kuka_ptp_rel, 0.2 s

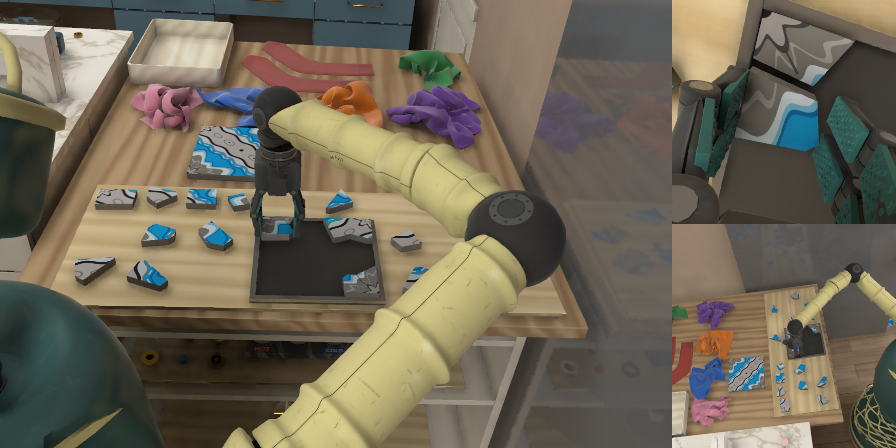R joints 112 13 81 99 110 83 -139, 644 167 879, 0 0 -100, 67 -75 0, 59. Torso joints 422. Base. Camera -63 -492 1615, 64 47 -60, 63 -77 6

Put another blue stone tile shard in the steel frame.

PTP_REL {A1 -0.15, A2 -0.10, A3 -0.11, A4 -0.07, A5 -0.14, A6 -0.13, A7 0.01}
GRIP(49.8)
